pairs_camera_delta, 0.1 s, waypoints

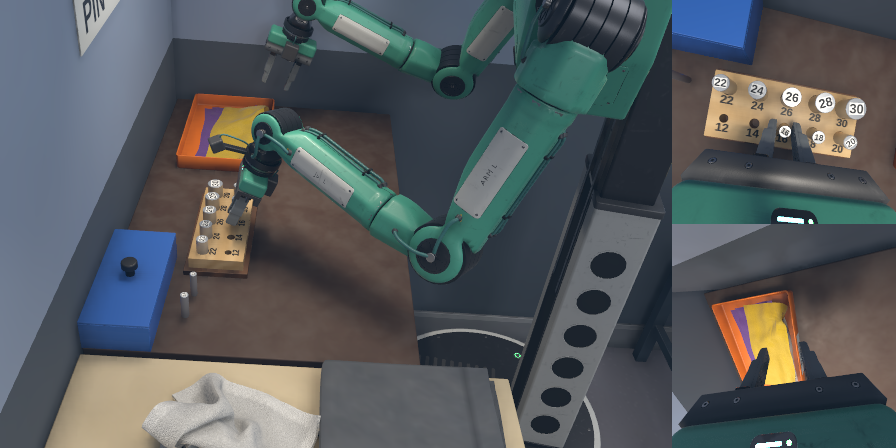R -141 -342 1735, -39 74 55, 92 31 24, 45. L -198 -20 1410, -45 71 54, -1 -61 79, 22. Base. Camera 899, 8 -80 -60

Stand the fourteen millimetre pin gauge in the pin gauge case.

R: position x=+0 y=+0 z=+0 rotation rx=-0.1 ry=-0.2 rz=+0.3 | L: position x=+2 y=-10 z=-7 rotation rx=+0.0 ry=+0.3 rz=-0.1 | base forward=+0 left=+0 turn_left=+0.0
